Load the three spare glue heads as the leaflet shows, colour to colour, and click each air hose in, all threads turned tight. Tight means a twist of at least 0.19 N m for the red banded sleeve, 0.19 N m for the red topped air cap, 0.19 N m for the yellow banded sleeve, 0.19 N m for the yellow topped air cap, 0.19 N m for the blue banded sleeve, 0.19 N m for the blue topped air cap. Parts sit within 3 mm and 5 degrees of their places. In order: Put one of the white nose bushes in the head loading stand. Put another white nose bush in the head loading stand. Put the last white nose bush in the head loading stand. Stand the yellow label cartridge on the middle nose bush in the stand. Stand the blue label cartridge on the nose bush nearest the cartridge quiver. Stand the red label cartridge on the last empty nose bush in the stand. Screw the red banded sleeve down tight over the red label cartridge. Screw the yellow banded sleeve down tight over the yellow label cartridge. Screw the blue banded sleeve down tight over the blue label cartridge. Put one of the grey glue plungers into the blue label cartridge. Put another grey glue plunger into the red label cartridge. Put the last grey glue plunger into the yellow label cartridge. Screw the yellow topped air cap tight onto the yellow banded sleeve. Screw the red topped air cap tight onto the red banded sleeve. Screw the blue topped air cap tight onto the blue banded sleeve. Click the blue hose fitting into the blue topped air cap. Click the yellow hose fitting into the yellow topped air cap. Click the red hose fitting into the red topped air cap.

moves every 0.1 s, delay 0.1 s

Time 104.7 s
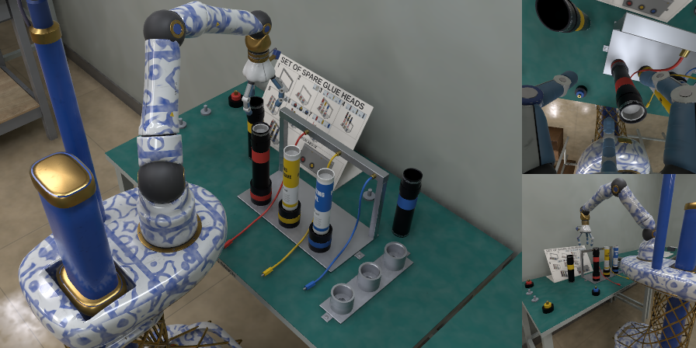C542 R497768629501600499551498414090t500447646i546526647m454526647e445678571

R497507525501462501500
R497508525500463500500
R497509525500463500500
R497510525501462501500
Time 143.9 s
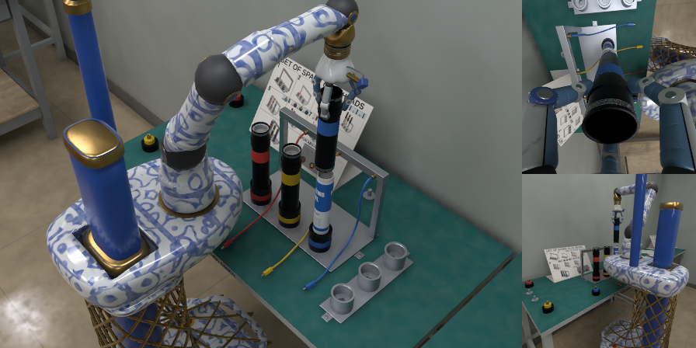C542 R544723560499600501401499485050t500469646i529517646m470518646e481670509

R501511498i460480476m540480477
R500507499
hold
hold
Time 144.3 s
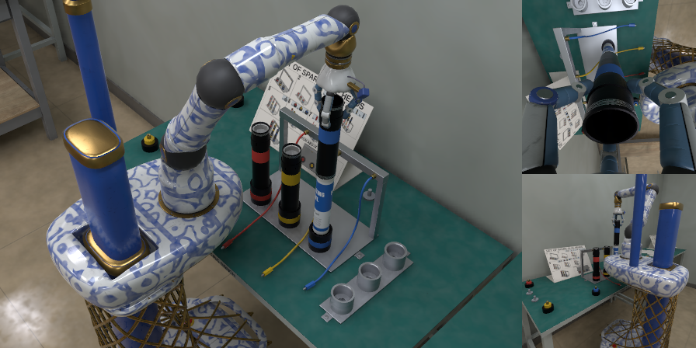C542 R544728560499600501401499485050t500469645i528518646m470519646e482671508

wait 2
R500499500
R500501500
R500503500
R500504500
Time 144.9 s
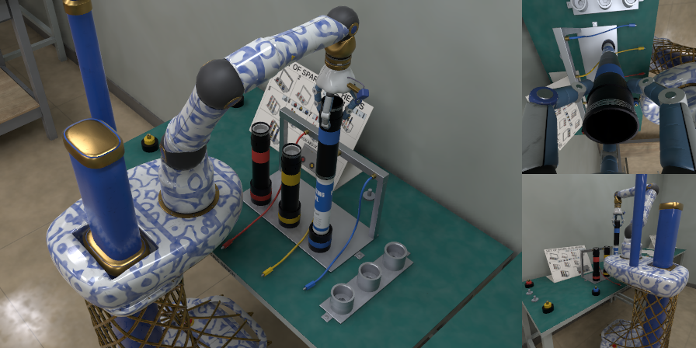C542 R544729560499600501401499485050t500469645i528518646m470519646e482671507

R500504500
R500504500
R500504500
R500504500
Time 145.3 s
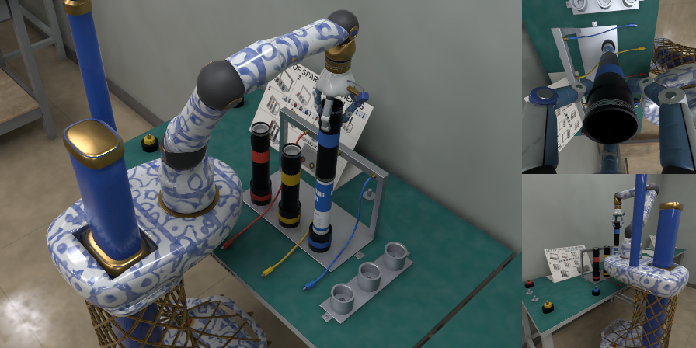C542 R544731560499600501401499485050t500469645i528518646m470519646e482671507

R500503500t500529487i461481477
hold
R500500499
hold
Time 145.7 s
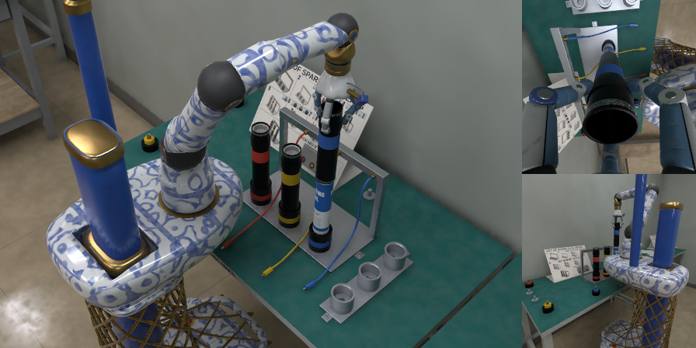C542 R544732560499600501401499485050t500469645i528518646m470519646e482671507

hold
R500504500
R499510500
R499520500
